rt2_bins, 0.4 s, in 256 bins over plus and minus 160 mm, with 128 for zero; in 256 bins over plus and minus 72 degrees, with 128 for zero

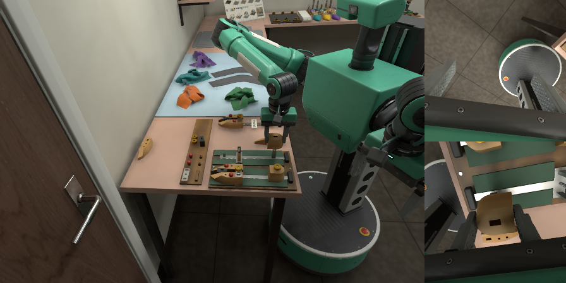R 396 23 925, 0 0 -100, 89 -46 1, 51. L 398 399 1058, 0 0 -100, 0 -100 0, 110. Base. Camera 828 599 1492, -25 -74 -63, -93 37 -7

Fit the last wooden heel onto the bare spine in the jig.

0 127 130 119 128 129 128 160 128 128 128 128 128 128 0 128 128 128
